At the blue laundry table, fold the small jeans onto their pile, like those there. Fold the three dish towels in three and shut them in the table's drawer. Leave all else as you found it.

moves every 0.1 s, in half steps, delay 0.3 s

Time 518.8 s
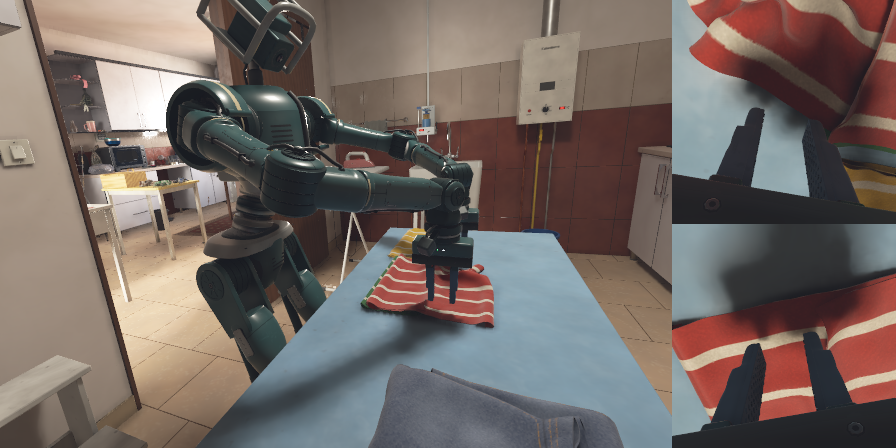C515 R548585406500600500408500539031e483516372 L572585463500600500408500539031e552512532

R520484490 L517482482
R521490489 L517488482
R521494487 L517494482501500502500
R523498486501500502500 L517498482
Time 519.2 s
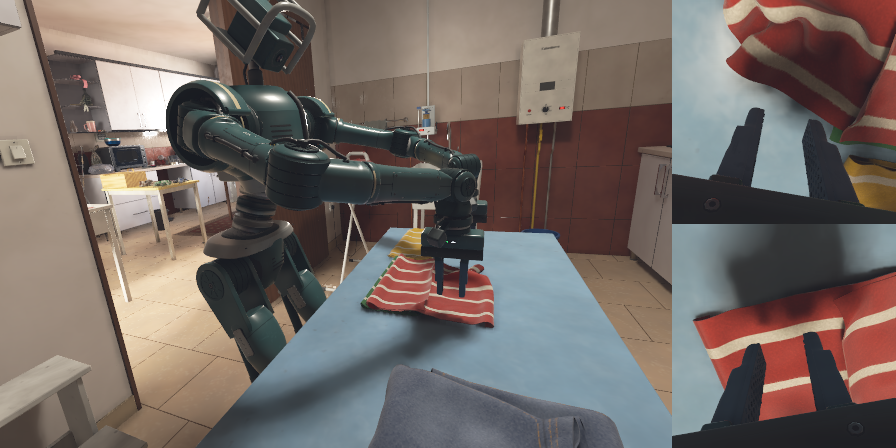C515 R552581403499600500408500539031e485514373 L576580459500600500408500539031e552510528

R523502488 L517498482
R524504490501500502500 L519498483
R525504487 L518500482501500502500
R527506487501500502500 L518500482
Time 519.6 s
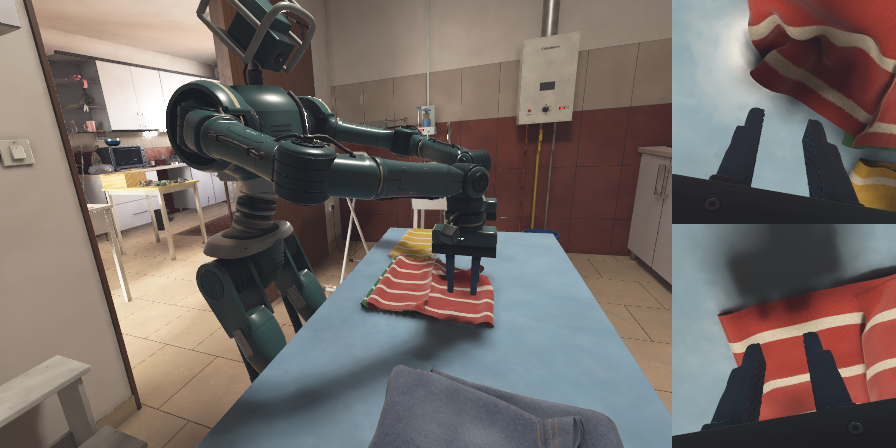C515 R557580401499600500408498539031e488513376 L580579455498600500408498539031e552510522

R527508487 L518500482
R525508487 L517498484501500502500
R521508489500500500500 L515498485
R517508493 L510498487
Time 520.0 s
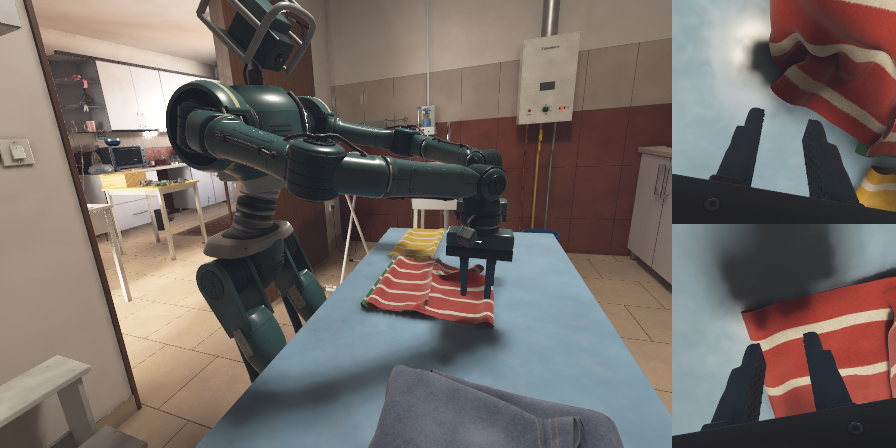C515 R562581398497600501408497539031e492513381 L584579451497600501408497539031e551510515

R511508495 L508500492
hold
L502500499
R500500500
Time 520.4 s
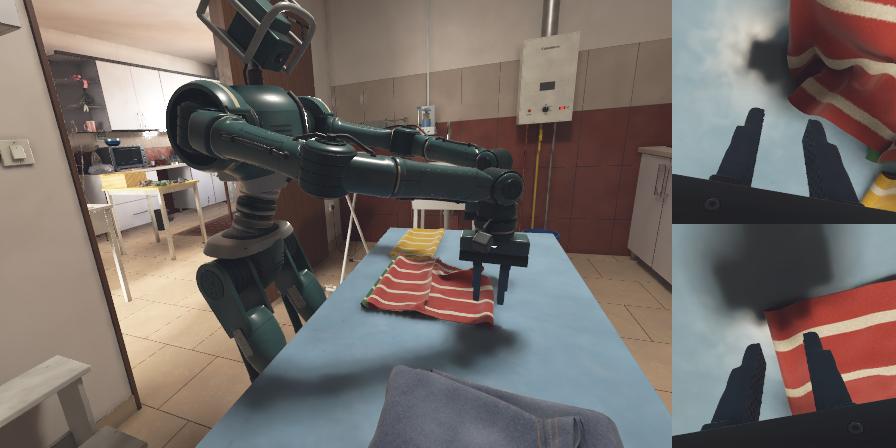C515 R566583396497600501408496539031e495513386 L586579448496600501408496539031e549510509

hold
L498500501
L493500503501500502500
R500500500501500502500 L484502509502500504500
L475504513502500504500e508498518
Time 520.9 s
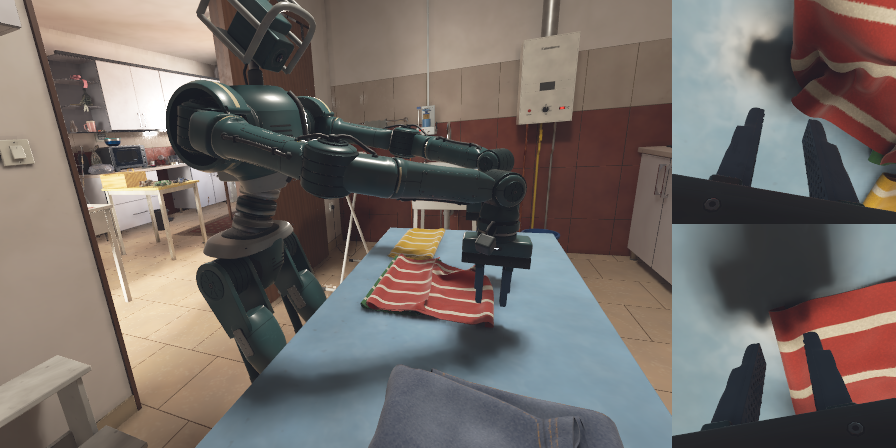C515 R567583396497600501408497539031e495513386 L587579448496600501408496539031e549510509

L467506514502500506500
L463510515503500507500
L461514516504500509500
L467516516504500509500
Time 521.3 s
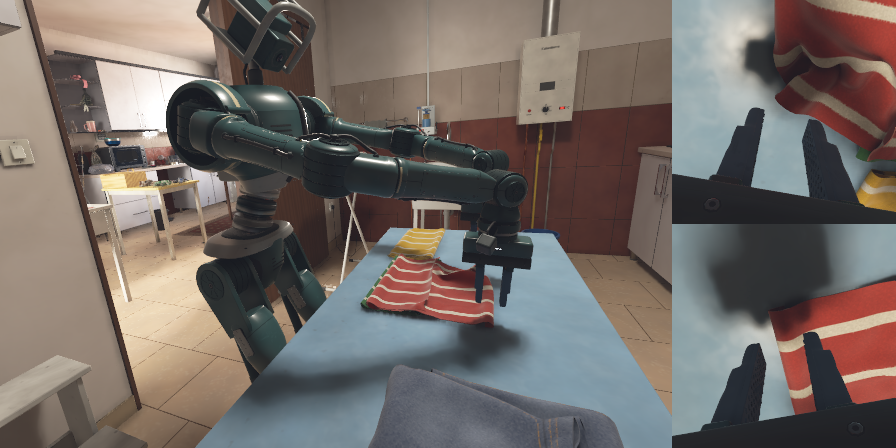C515 R567583396496600502408496539031e496513387 L582579451494600503408493539031e550510513

L473520513503500507500
L479528511
L482534509
L487536505
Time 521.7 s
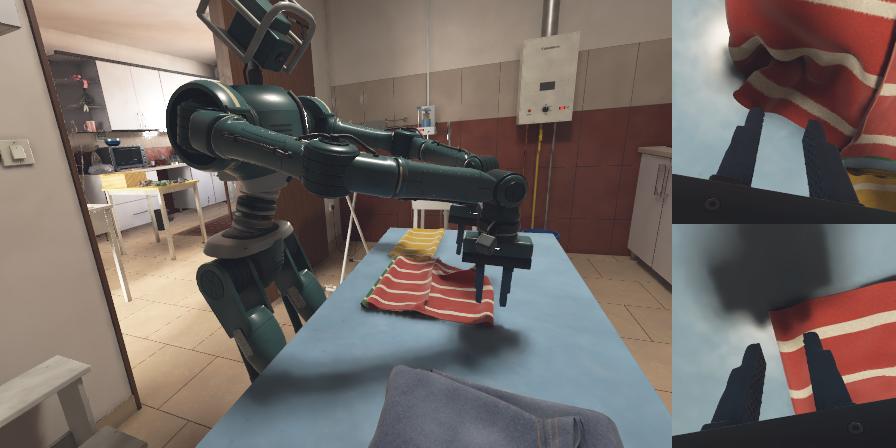C515 R567583396496600502408496539031e496513387 L574582454488599505409487539031e550512517

L491534504
L494528502
L498520501
hold
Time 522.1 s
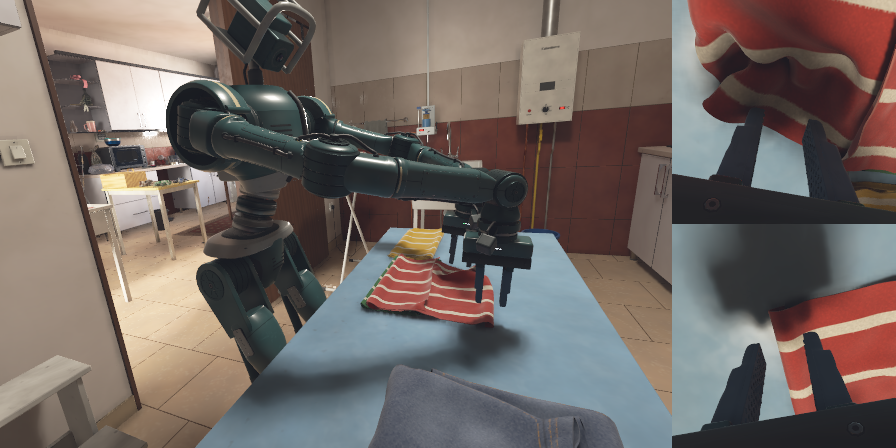C515 R567583396496600502408496539031e496513387 L571590455487599505409486539031e549516518

L500504500
hold
hold
hold
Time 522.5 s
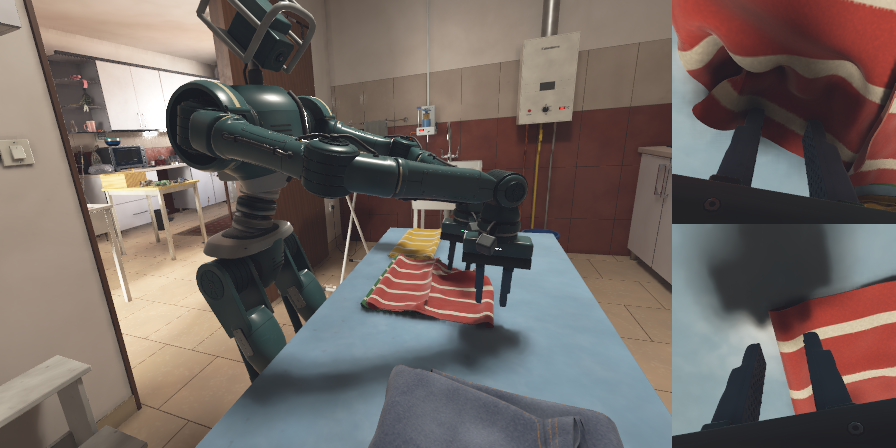C515 R567583396496600502408496539031e496513387 L571593456487599505409486539031e549518518

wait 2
L498502501
L498504501
hold
L500502500
L500504500
L502504506
L507504512
